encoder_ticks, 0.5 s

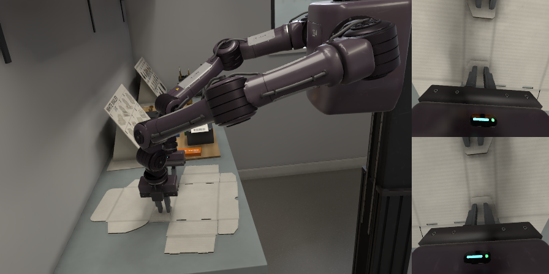R joints 80 12 -116 51 -51 19 46, 593 -70 882, 0 25 -97, 100 0 0, 14. L joints 76 12 -108 48 -57 13 41, 591 68 882, 0 -24 -97, -100 0 0, 14. Torso joints 852. Base. Camera 357 945 1476, 9 -92 -38, -99 -6 -8
2954,2179,728,2626,1469,2262,2576,14,2916,2180,825,2598,1400,2198,2510,14,852,0,0,2048

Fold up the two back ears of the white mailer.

2999,2311,753,2747,1456,2265,2544,14,2950,2320,860,2726,1386,2204,2484,14,851,0,0,2048
